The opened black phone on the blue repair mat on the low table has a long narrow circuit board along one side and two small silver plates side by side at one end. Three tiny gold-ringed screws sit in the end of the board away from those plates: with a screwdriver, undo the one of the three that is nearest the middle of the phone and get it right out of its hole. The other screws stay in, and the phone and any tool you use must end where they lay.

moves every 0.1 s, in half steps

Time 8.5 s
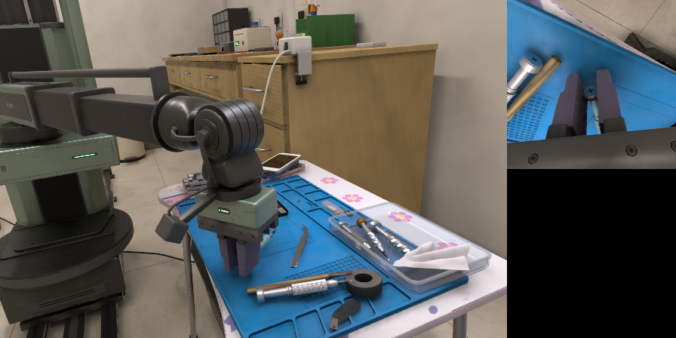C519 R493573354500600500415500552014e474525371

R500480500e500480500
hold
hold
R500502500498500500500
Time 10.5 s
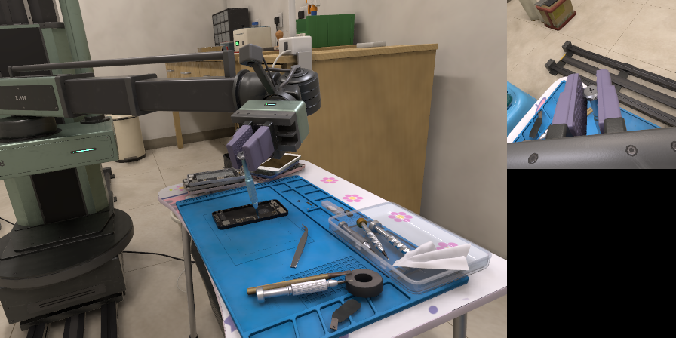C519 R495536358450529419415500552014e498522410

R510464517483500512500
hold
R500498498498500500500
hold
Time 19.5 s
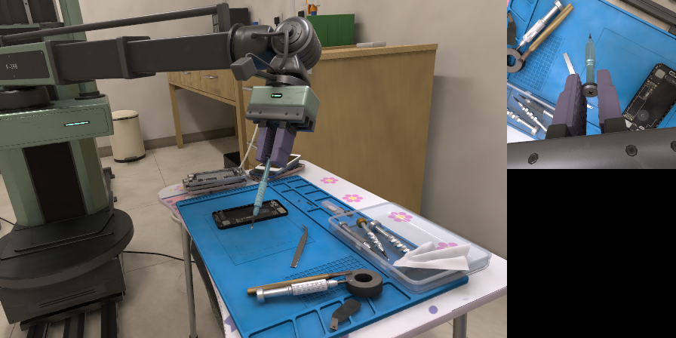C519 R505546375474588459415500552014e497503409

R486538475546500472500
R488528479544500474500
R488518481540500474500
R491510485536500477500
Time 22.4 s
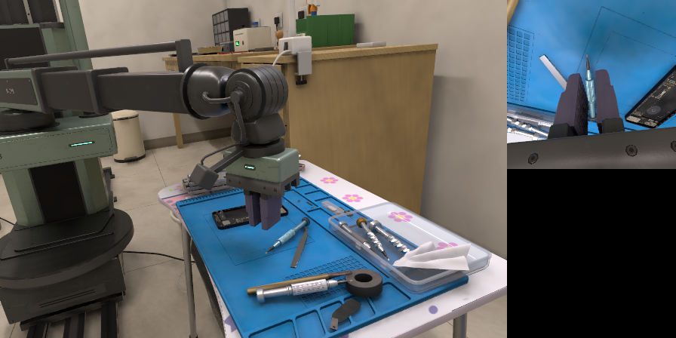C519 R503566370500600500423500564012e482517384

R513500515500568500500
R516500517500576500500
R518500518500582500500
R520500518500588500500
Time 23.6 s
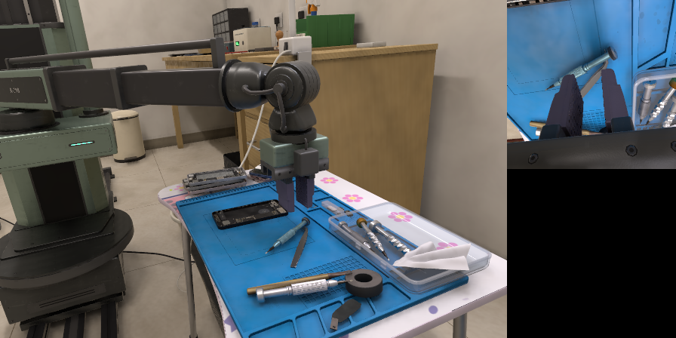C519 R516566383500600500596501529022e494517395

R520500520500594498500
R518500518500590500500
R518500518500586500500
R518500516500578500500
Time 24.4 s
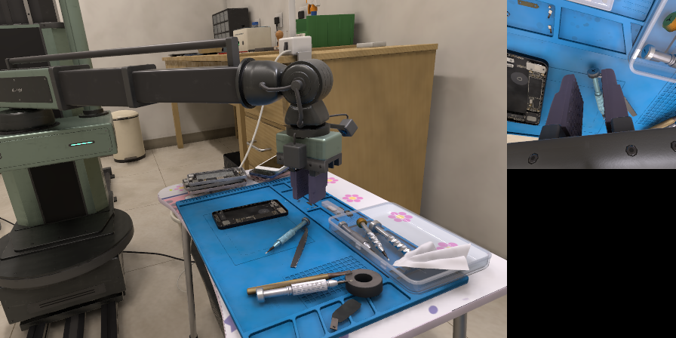C519 R522566389500600500573500432022e500517401

hold
hold
R500506500
R500518500e500518498
R500532500e500530498
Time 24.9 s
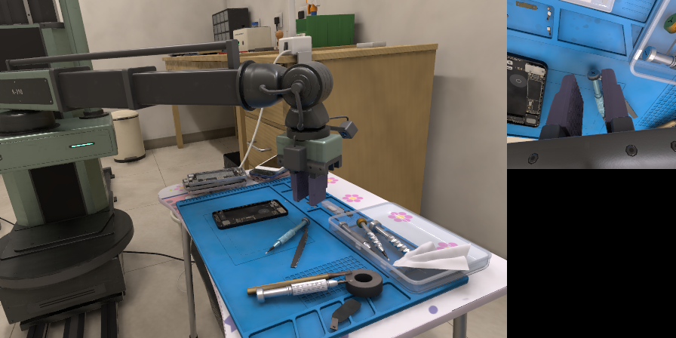C519 R522568389500600500573500432022e500519401

R500536500e500536498
R500528500e502528500
hold
hold
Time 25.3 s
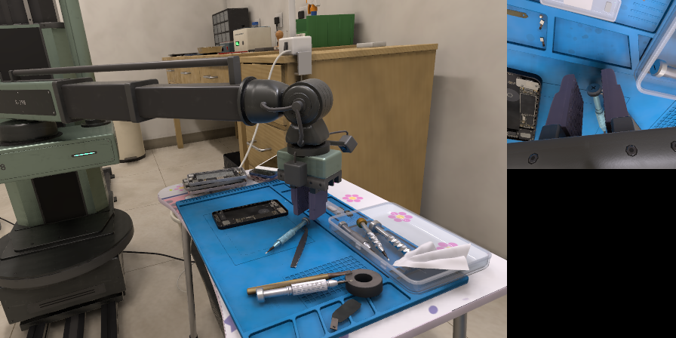C519 R522573389500600500573500432022e500525401

hold
R500500500
R500502500
R500504500
R500506500
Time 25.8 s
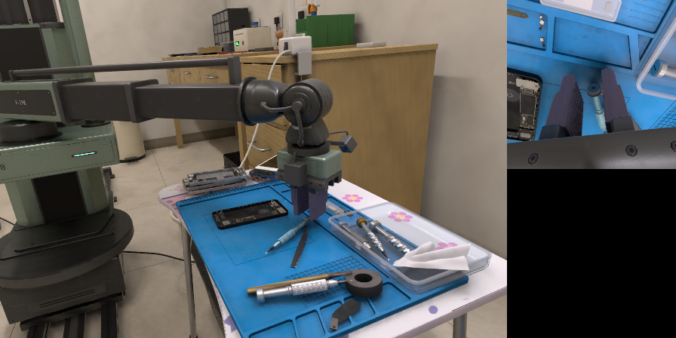C519 R522573389500600500573500432022e500525401

R500508500
R500508500
R500508500
R500508500
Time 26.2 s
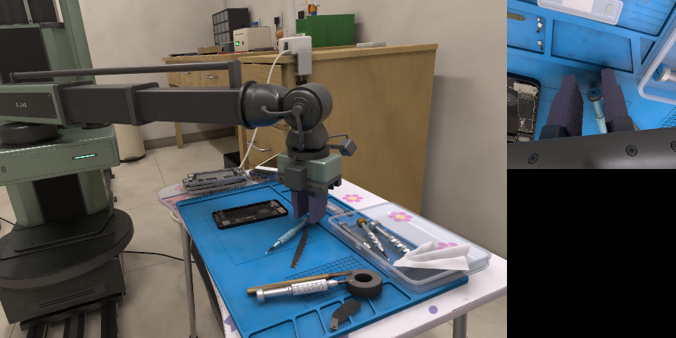C519 R522575389500600500573500432022e500526401

R500508500
R500508500
R500508500
R500506500
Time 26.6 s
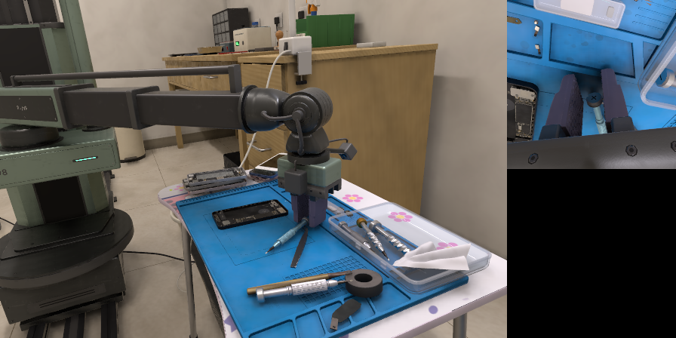C519 R522577389500600500573500432022e500528401

R500504500
R500504500
hold
R500500500
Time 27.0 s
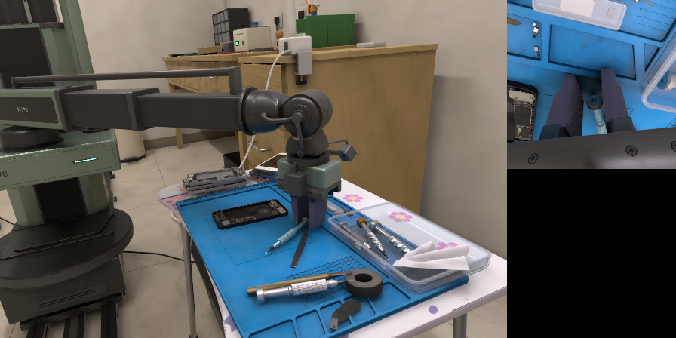C519 R522578389500600500573500432022e500529401

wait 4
R500500500500500500478
hold
hold
hold
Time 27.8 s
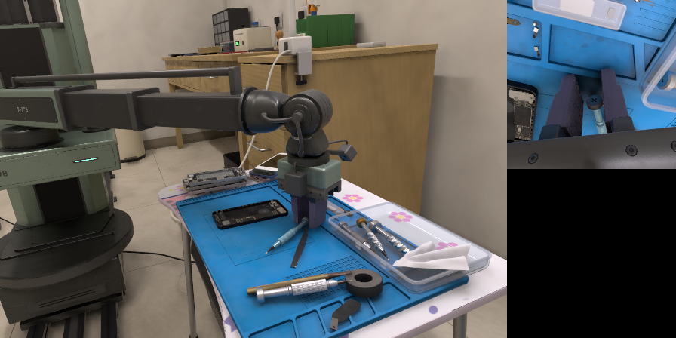C519 R522578389500600500573500432021e500529401

hold
hold
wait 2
R500498500
R500486500e500486500
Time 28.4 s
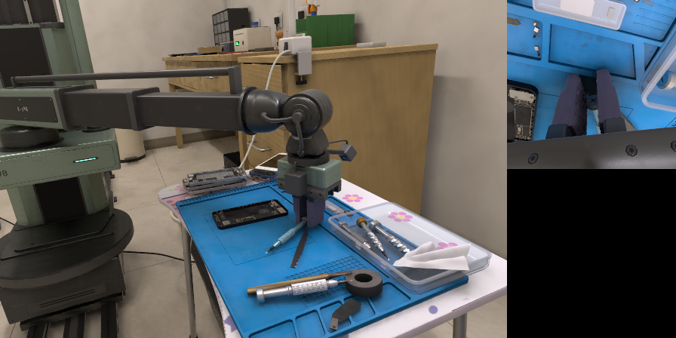C519 R522577389500600500573500432014e500529401

R500470500e500470500
R500458500e500460500
R500458500e500458500
R500466500e500468500
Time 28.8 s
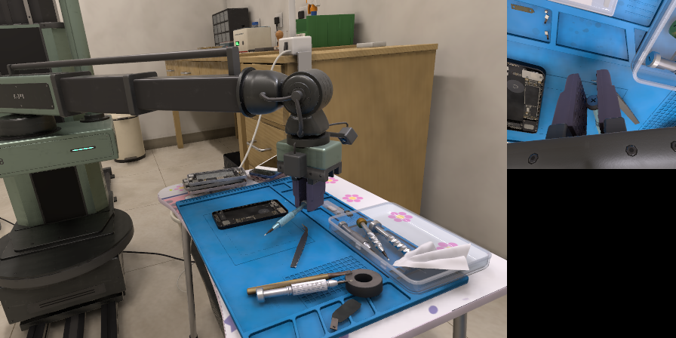C519 R522569389500600500573500432014e500521401

R500484500
hold
hold
hold
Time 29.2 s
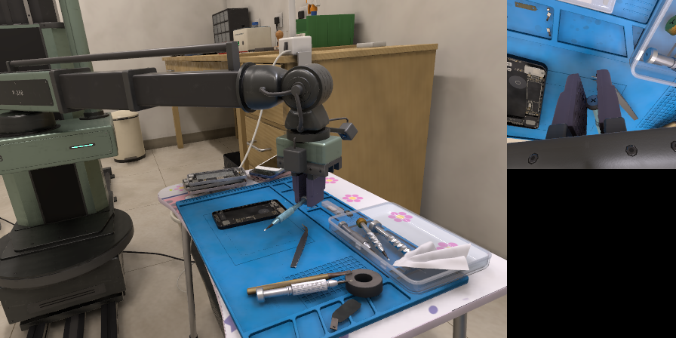C519 R522568389500600500573500432014e500519401

R502500502511500489500
R504496504522500480500
R505490506530500473500
R507484507533500469500
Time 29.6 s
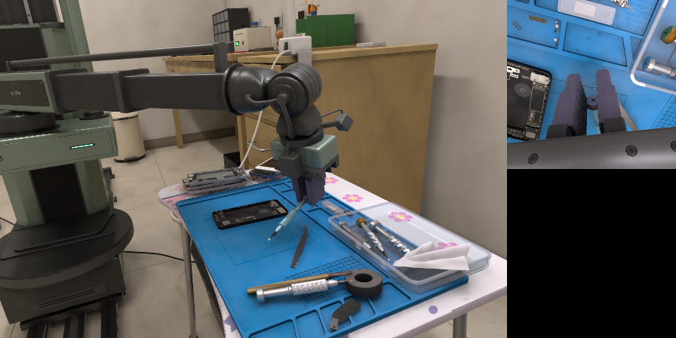C519 R523566390516597517573500432014e495519396

R504474504537500466500
R502466502539500464500
R498456498541500462500
R496444496543500462500
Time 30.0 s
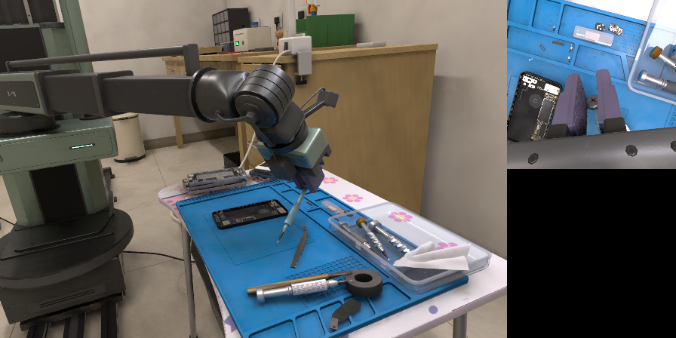C519 R523558390541580544573500432014e484519385

R491434491543500462500
R487428485542500460500
R482424480541500460500
R478420476541500462500
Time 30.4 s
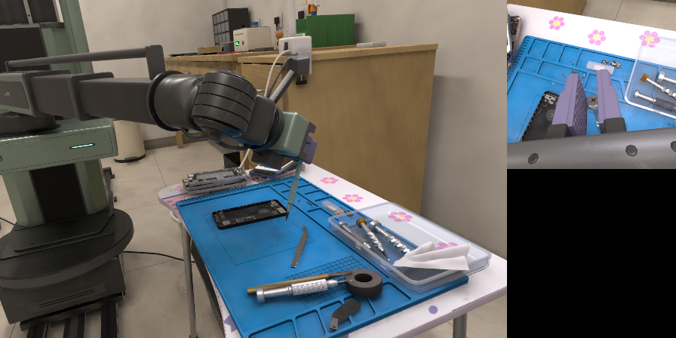C519 R520542387560548564573500432014e473519374

R475420472539500464500
R471424471535498467500
R471430469531498471500
R473438470528500475500
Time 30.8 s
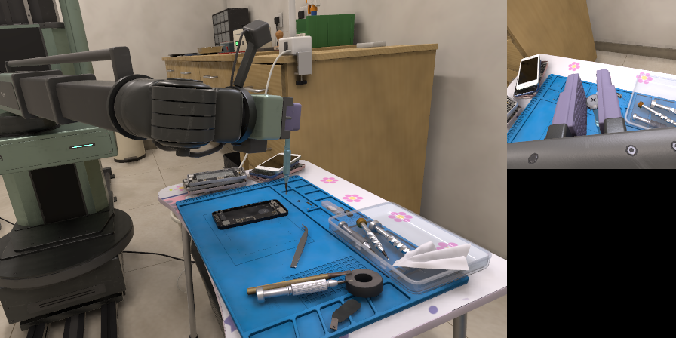C519 R514527380567516572573500432014e464519364

R484462481517500484500
hold
R500498500
hold
hold
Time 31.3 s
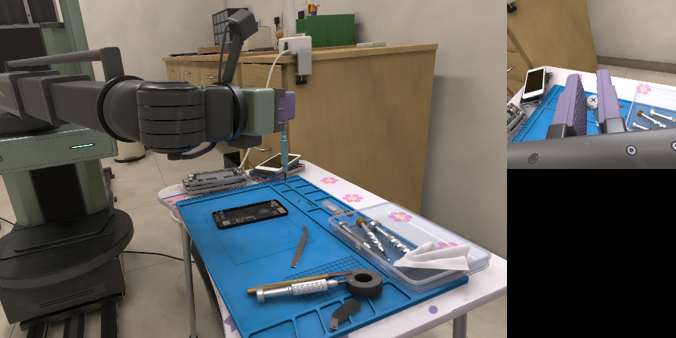C519 R512523379568510573573499432014e462519361

R500508500e500510500
R500524500e500524500
R500538500e500536500
R500550500e500542502
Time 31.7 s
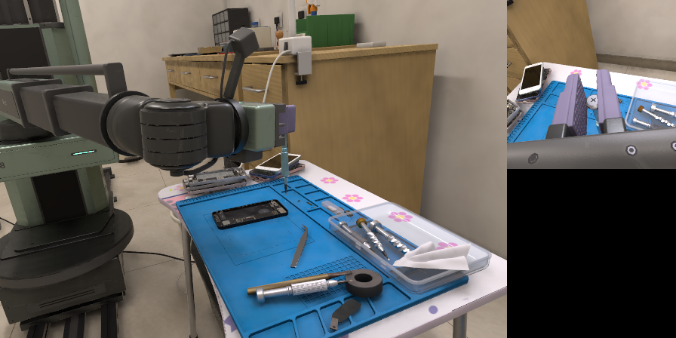C519 R512529379568510573573499432014e462523361

R500556500e500544502
R500552502502500500500e500542502
R500550502e500542502
R500550500e500542500
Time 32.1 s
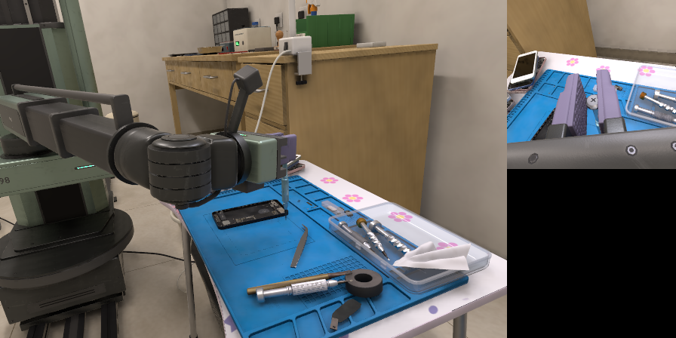C519 R512540379568511573573500432014e462533361

R500548500e500542500
R500544500e500542500
R500536500e500542498
R500520500e500524498
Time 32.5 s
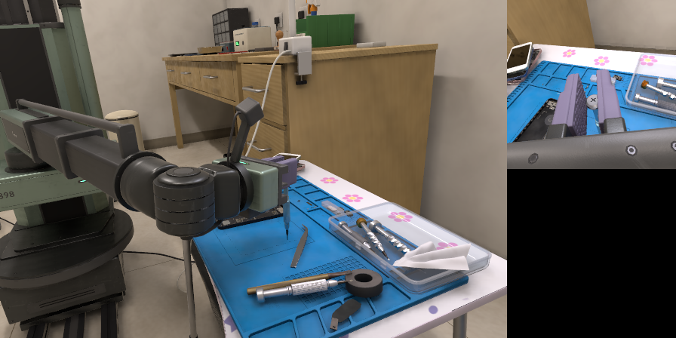C519 R512548379568510573573500432014e462543361

hold
hold
R500504498498500502507
hold
hold
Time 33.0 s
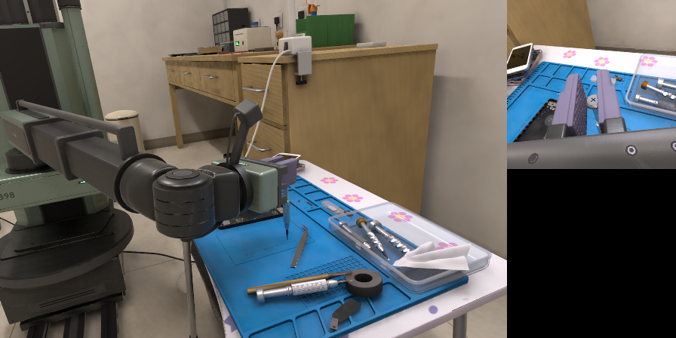C519 R512548379568509573573500432014e462544361

hold
hold
R502502500500500500507
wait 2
R500502500
R500506500498500502500
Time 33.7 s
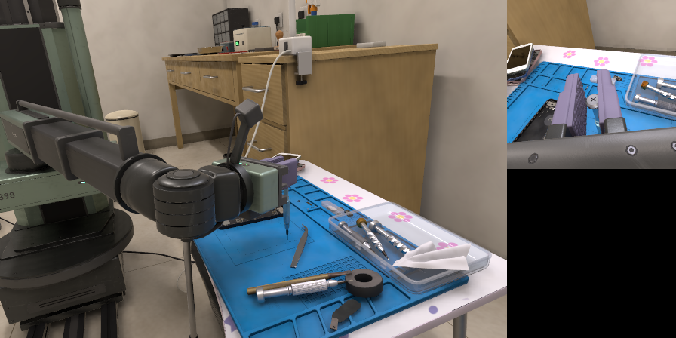C519 R512548379568509573573500432014e462544361

R500512502494500505500
R500518500493500507500
R498520496493500509507
R493520491493500509500
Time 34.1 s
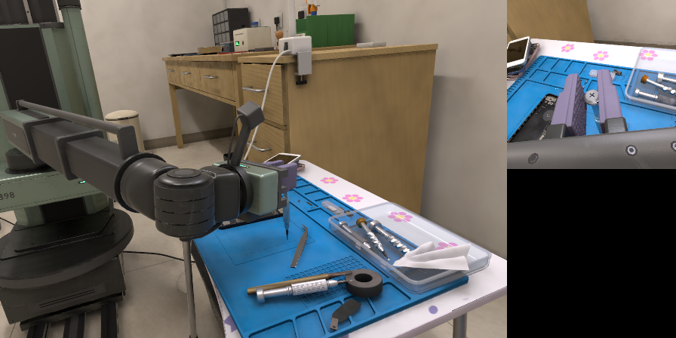C519 R512550379567514573573500432015e462544361

R486516483
R480514476494500505500
R473516472495500507500
R471518471493500509500
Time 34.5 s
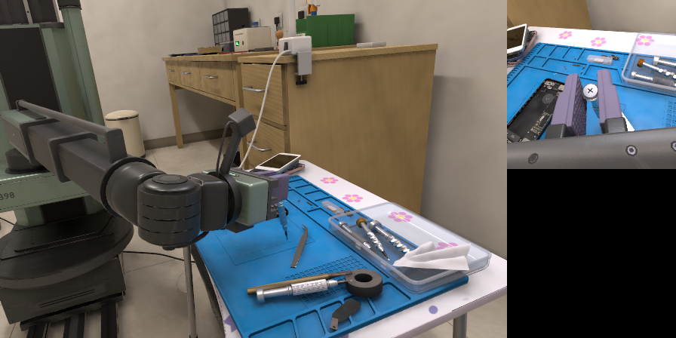C519 R509553374567518572573500432015e458544357

R473522470491500509500
R475524470489500509500
R478524474489500509500
R480524478489500511500
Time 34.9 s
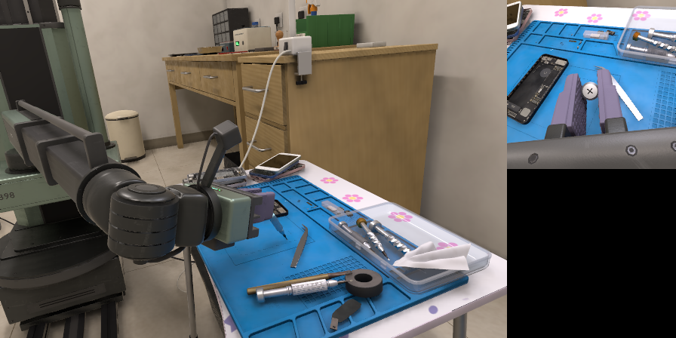C519 R502558367566528570573499432015e454544352

R480526480489500511500
R482524482489500511500
R484524483489500511500
R487524485489500511500
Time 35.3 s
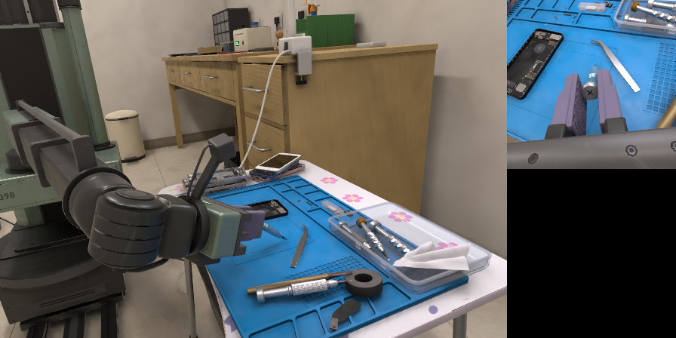C519 R498563363563538568573500432015e452544350

R489522487489500509500
R489522487489500509500
R489522487489500511500
R491518489491500509500
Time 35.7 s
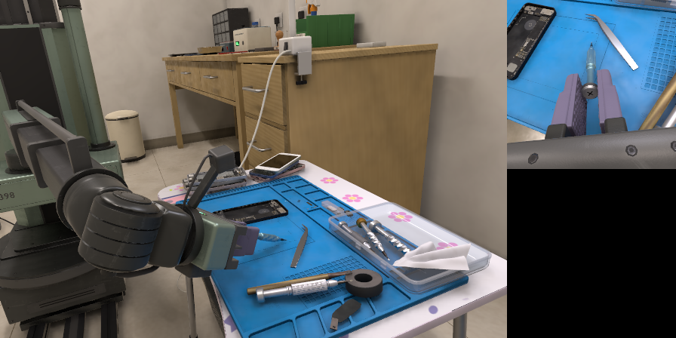C519 R495568360560548564573500432015e451544349

R495510494
hold
hold
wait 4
R500498500
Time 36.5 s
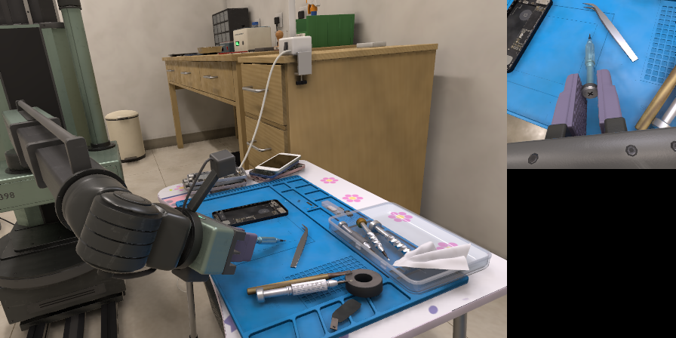C519 R495569359559551563573500432014e451544348

R500488500e500488500
R500474500e500474500
R500462500e500462500
R500454500e500458498
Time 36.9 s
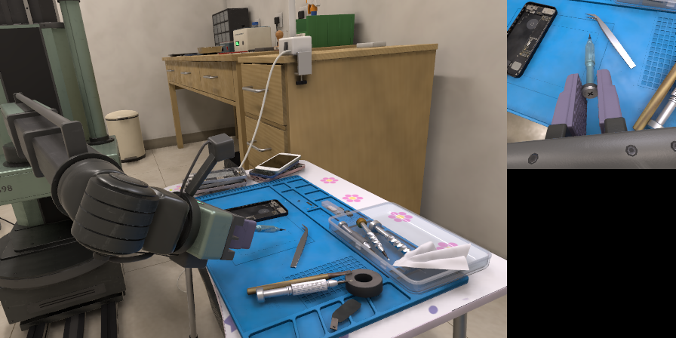C519 R495562359559551563573500432014e451539348

R500444500e498456498
R500444500e498456496
R500448500e500458498
R500450500e500458498
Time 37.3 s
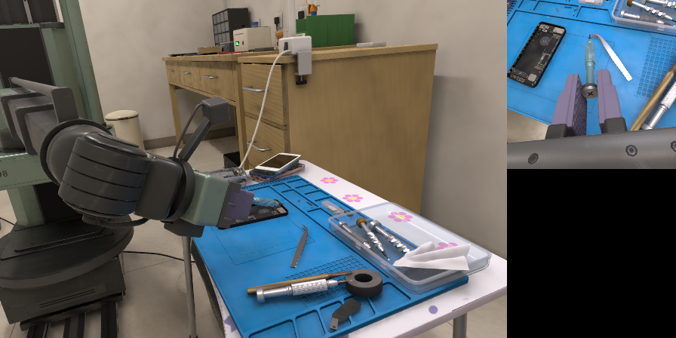C519 R495552359560549564573500432014e450529348

R500452500e500458500
R500450500e500458498
R500448500e500458498
R500450500e500458498
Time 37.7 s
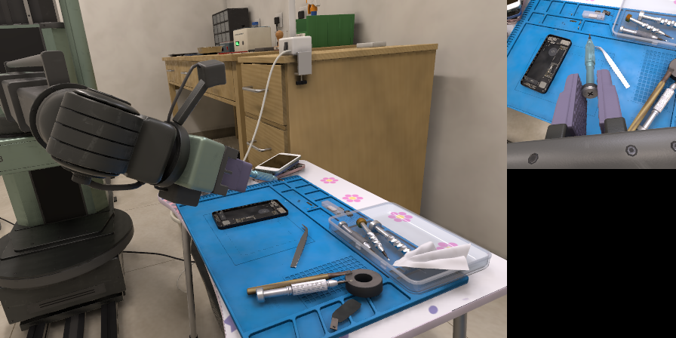C519 R495542359560549564573500432014e450519348

R500452500e500458500
R500450500e500458500
R500450500e500458498
R500456500e500458500
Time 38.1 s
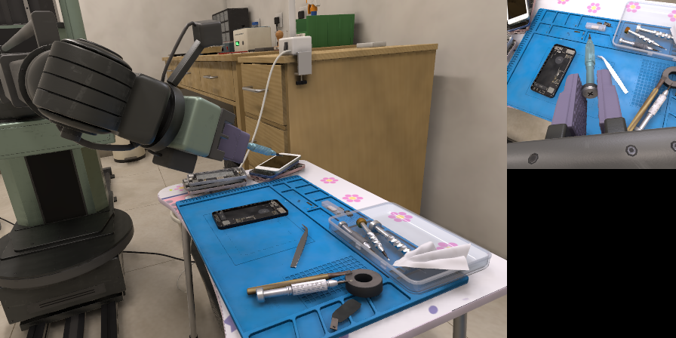C519 R495533359560549564573500432014e450509348

R500466500e502460502
R500480500e502476502
hold
R500502500
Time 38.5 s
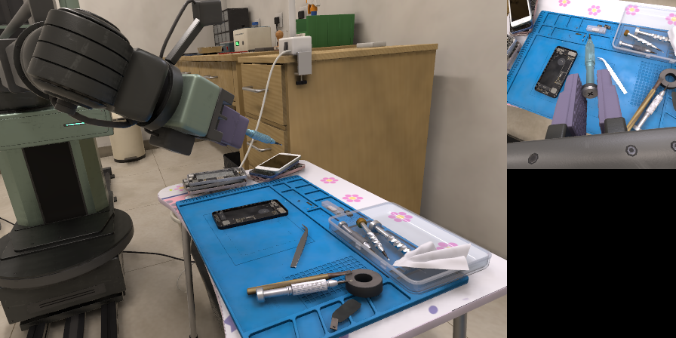C519 R495528359559551563573500432014e451503348

hold
hold
R511522513489500509500
R522542526478500520500
R529554531472500527500
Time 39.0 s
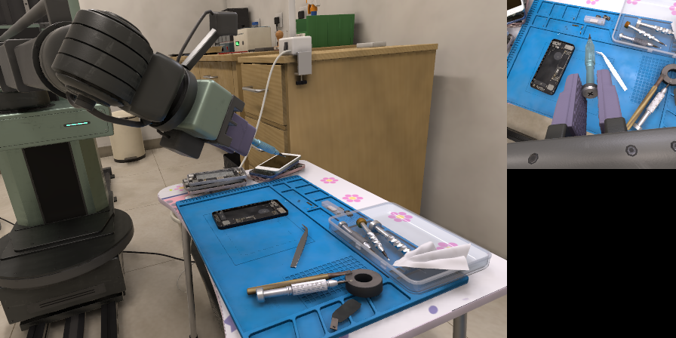C519 R497533362555560558573500432014e454504353

R529558529467500531500
R527558530463500536500
R525552528461500536500
R522546524461500536500
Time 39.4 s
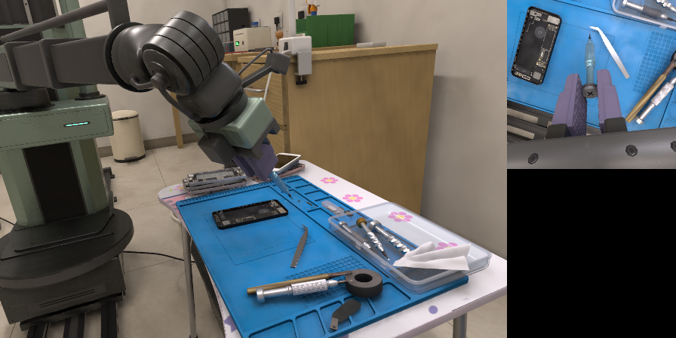C519 R503545369536585539573500432014e468504367

R520538520461500536500
R518528518463500534500
R514520517465500531500
R511512513469500529500
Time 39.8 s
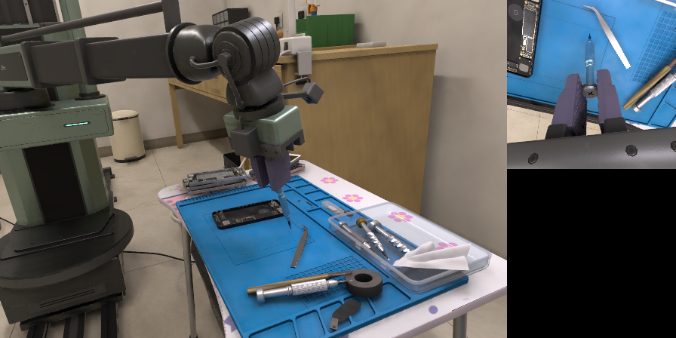C519 R507552373512599512573500432014e482504382

R509504509474500524500
R505500506485500513500
R502500504
hold
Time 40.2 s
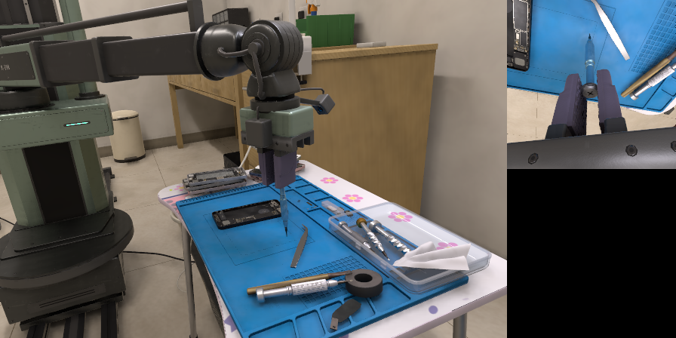C519 R508552374500600500573500432014e488503389

hold
R500502500
R500512498e500512498
R500526498e500526498
R500536500e500536500
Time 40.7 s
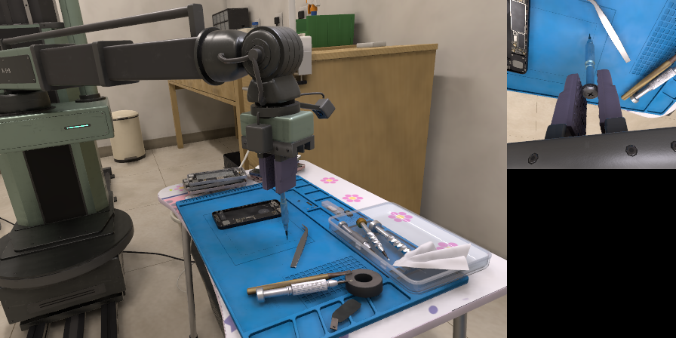C519 R508555374501600500573499432015e488506388

R500536500e500534502
R502524500e502522502
hold
hold
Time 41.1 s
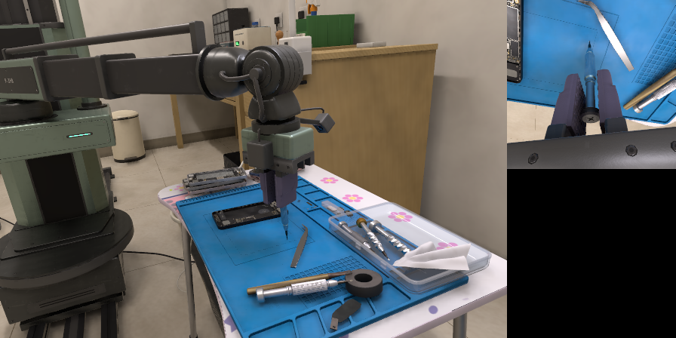C519 R508560374501600500573499432015e488511388

hold
R500500500500500500509
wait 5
R500504500
R500514500e500514500
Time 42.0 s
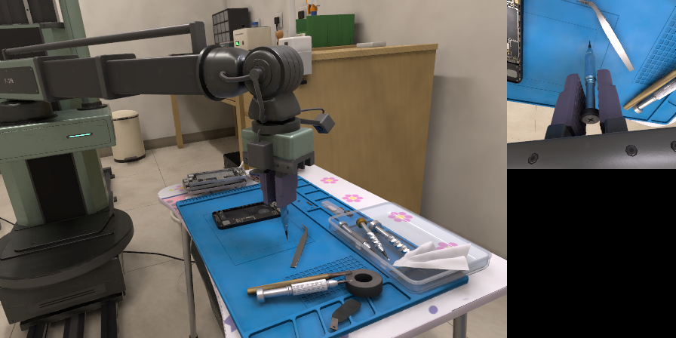C519 R508560374501600500573499432015e488511388

R500526500e500524500
R500526500e500524500
hold
hold
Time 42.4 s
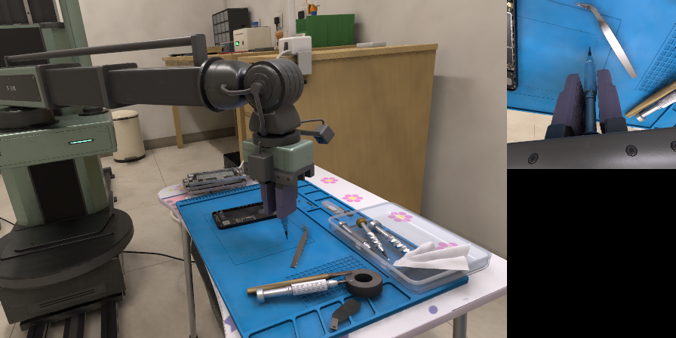C519 R508564374500600500573500432015e487516388

hold
R500500500
R500504500
R500508500
hold
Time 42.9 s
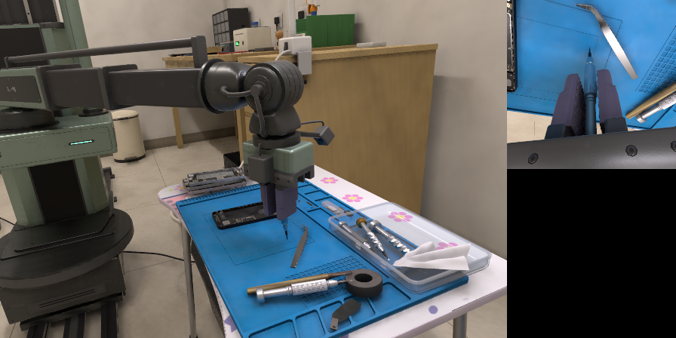C519 R508565374500600500573500432015e488516388

hold
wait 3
R500502500
hold
hold
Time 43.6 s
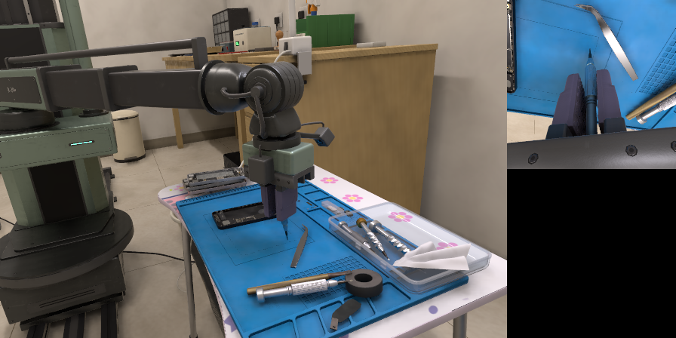C519 R508566374500600500573500432014e488517389

hold
hold
hold
R500492500e502492500
R500500500e500500500
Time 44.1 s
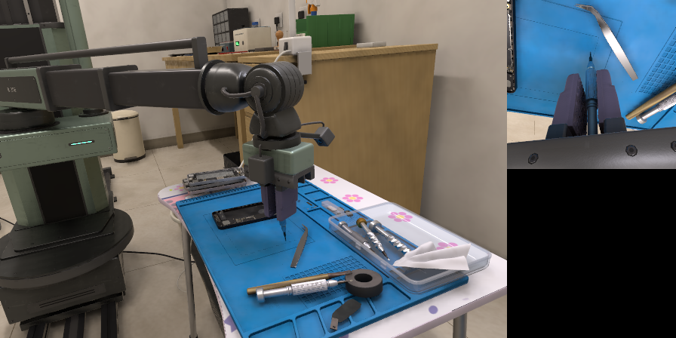C519 R508565374500600500573500432014e488516389

hold
hold
hold
hold
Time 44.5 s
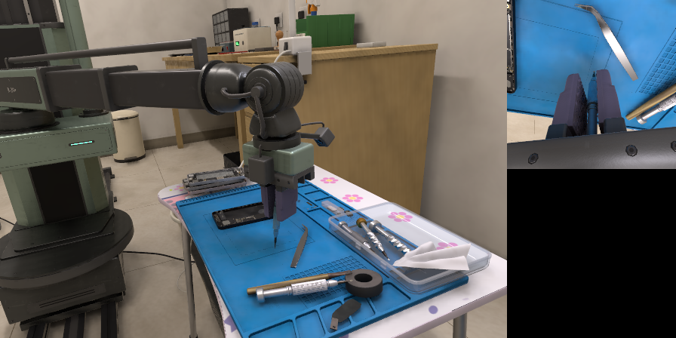C519 R508565374500600500573500432014e488517389

R500498500
R500488500e500488500
R500480500e500480500
R500480500e500480500
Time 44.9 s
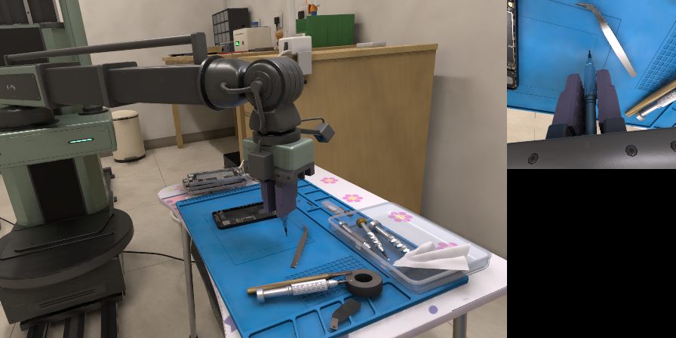C519 R508563374500600500573500432014e488514389

hold
hold
hold
hold
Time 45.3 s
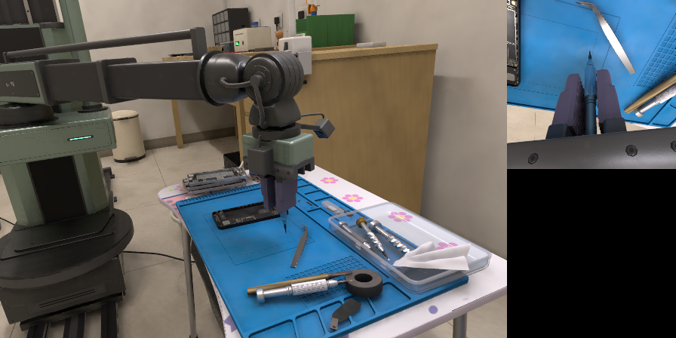C519 R508562374500600500573500432014e488513388

hold
hold
hold
hold
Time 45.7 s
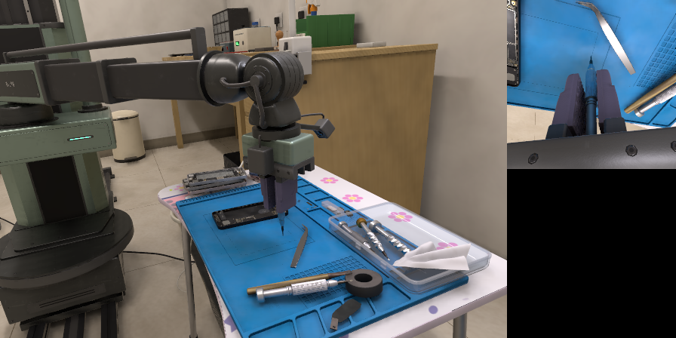C519 R508562374500600500573500432014e488513388

hold
hold
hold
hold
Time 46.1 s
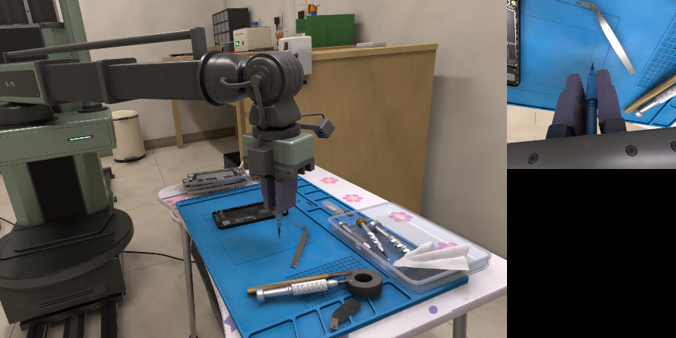C519 R508562374500600500573500432014e488513388

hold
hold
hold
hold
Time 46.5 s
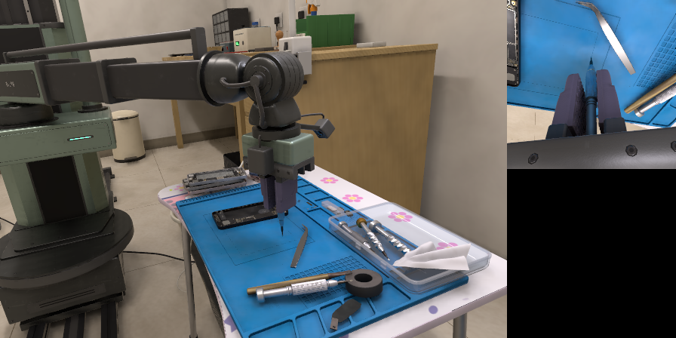C519 R508562374500600500573500432014e488513388

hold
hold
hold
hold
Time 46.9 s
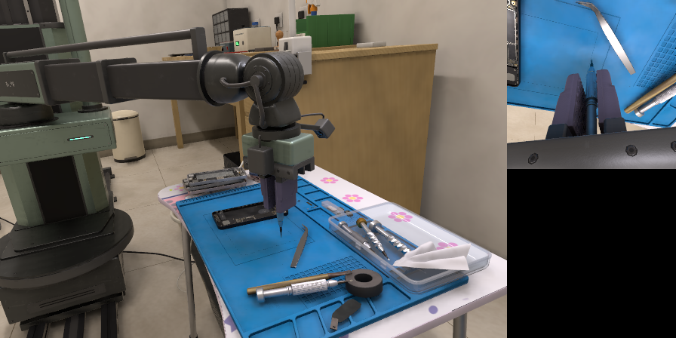C519 R508562374500600500573500432014e488513388

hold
R500500500500500500486
hold
hold
